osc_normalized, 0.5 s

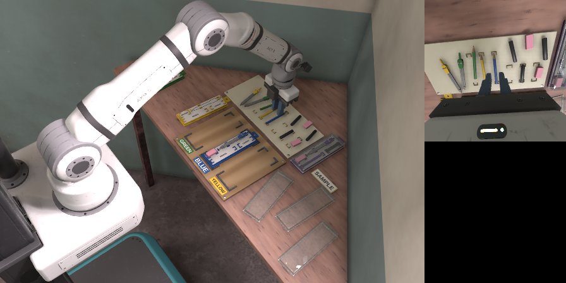R 711 -21 54, -1 0 -100, -4 -100 0, 17. Base. Camera -39 -668 1151, 36 49 -80, 80 -60 0

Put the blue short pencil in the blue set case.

[0.055, -0.001, -0.049, 0.000, 0.000, 0.000, 0.70, 0.000, 0.000, 0.000]
